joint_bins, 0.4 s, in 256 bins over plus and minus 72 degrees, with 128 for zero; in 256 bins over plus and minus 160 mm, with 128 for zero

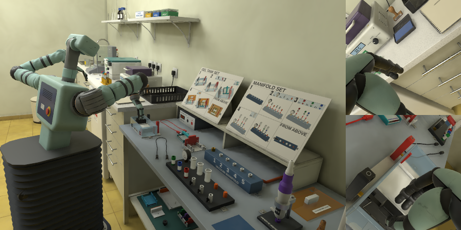R joints 118 19 -102 72 -118 127 -51, 514 -14 70, 5 5 -100, -21 -98 -6, 21, tips 13 23 105, 17 56 106, 3 56 106. L joints -54 77 93 126 128 -90 44, 326 456 246, 0 0 -100, -100 0 0, 81, tips 13 10 103, 18 -89 104, 3 -90 105. Torso joints 160. Base. Camera -369 -1247 596, 66 69 -32, 73 -68 5

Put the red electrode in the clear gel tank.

134 139 124 136 128 133 119 66 128 128 128 128 128 128 128 128 128 128 128 128 128 128 128 128 255 128 128 128 128 128 128 128 128 128 128 128 128 128
